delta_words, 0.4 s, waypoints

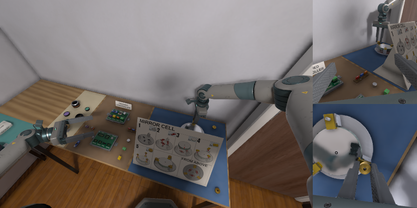R 266 733 516, 0 100 0, 4 0 100, 24. L -354 600 387, 91 16 39, 41 -22 -88, 128. Base. Camera 1571, 0 74 67, 100 0 0

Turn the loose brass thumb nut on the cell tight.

R down 1 cw 58 tipright 1 close 23 L right 0 tipaway 0 B500500500
